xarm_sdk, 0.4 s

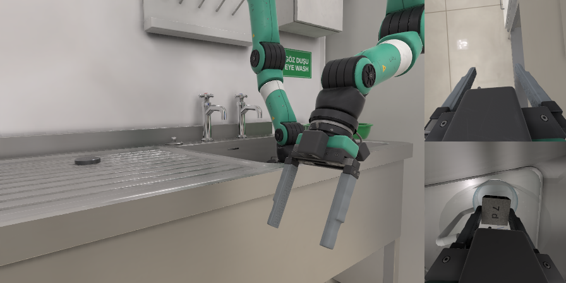R 38 -55 90, 0 0 -100, 97 -26 0, 50. L 330 200 233, 48 0 -88, 0 -100 0, 80. Base. Camera 664 456 400, -58 -80 -10, -81 59 -2
right.set_servo_cartesian([38.0, -55.1, 90.3, -179.9, -0.2, 74.9])
right.set_gripper_position(527)
left.set_servo_cartesian([329.5, 199.9, 232.8, -180.0, -28.6, 0.0])
left.set_gripper_position(850)
base.move(0.0, 0.0, 0.0)

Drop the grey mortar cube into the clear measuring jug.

right.set_servo_cartesian([38.0, -55.0, 89.3, -179.9, -0.2, 74.9])
right.set_gripper_position(652)
left.set_servo_cartesian([329.6, 199.8, 232.7, -180.0, -28.6, 0.0])
base.move(-0.1, 0.0, 0.0)
